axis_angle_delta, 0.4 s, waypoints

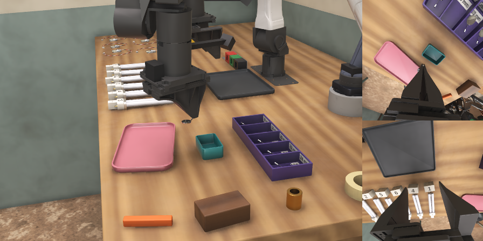R 268 -195 117, -3 0 -100, -6 100 1, 75. L 381 88 78, 4 -7 -100, -39 92 -8, 1. Camera 529 770 368, -16 -90 -40, -98 20 -5

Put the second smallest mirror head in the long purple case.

left position: -9.2 -0.6 -0.1; rotation: 0.01 -0.02 -1.00 13.1; gripper: 0.0
